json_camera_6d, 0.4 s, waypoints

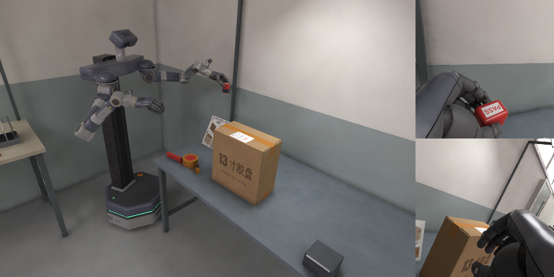R -270 -158 1461, 63 59 50, 77 -50 -39, 21, tips 16 29 124, 21 65 126, 4 64 125, -12 65 121, -28 67 109. L 127 -381 1849, 51 84 -15, -74 34 -58, 24, tips 21 -27 124, 22 -67 126, 4 -65 125, -12 -62 121, -27 -62 109. Base. Camera 996, 2 -89 -46
{"right": {"position": [-0.270, -0.158, 1.461], "rotation": [-0.023, -0.633, 0.774, 0.773, -0.502, -0.388], "gripper": 0.021, "thumb": [0.016, 0.029, 0.124], "index": [0.021, 0.065, 0.126], "middle": [0.004, 0.064, 0.125], "ring": [-0.012, 0.065, 0.121], "little": [-0.028, 0.067, 0.109]}, "left": {"position": [0.127, -0.381, 1.849], "rotation": [0.441, -0.412, -0.797, -0.737, 0.341, -0.584], "gripper": 0.024, "thumb": [0.021, -0.027, 0.124], "index": [0.022, -0.067, 0.126], "middle": [0.004, -0.065, 0.125], "ring": [-0.012, -0.062, 0.121], "little": [-0.027, -0.062, 0.109]}, "base": [0.000, 0.000, 0.000]}

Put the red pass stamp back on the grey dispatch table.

{"right": {"position": [-0.269, -0.159, 1.462], "rotation": [-0.024, -0.633, 0.774, 0.771, -0.504, -0.388], "gripper": 0.022, "thumb": [0.015, 0.028, 0.124], "index": [0.021, 0.065, 0.126], "middle": [0.003, 0.065, 0.125], "ring": [-0.012, 0.065, 0.121], "little": [-0.028, 0.067, 0.109]}, "left": {"position": [0.128, -0.381, 1.850], "rotation": [0.441, -0.412, -0.798, -0.737, 0.341, -0.584], "gripper": 0.010, "thumb": [0.021, -0.056, 0.113], "index": [0.020, -0.048, 0.119], "middle": [0.005, -0.056, 0.122], "ring": [-0.012, -0.059, 0.120], "little": [-0.027, -0.061, 0.109]}, "base": [0.015, 0.098, -0.003]}
